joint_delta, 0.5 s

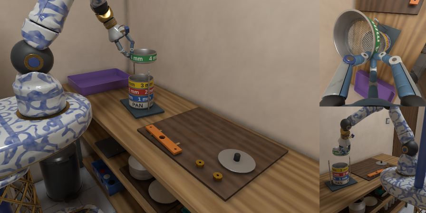R joints 16 28 57 109 117 -60 100, 534 134 308, 42 -26 -87, -76 41 -50, 4, tips 0 -12 147, 6 6 145, -7 6 145. Torso joints 574. Base. Camera -156 -725 553, 66 61 -43, 69 -72 3

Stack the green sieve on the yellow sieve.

R429571437524406534600496t500508496i496495497m504496498 B500500500
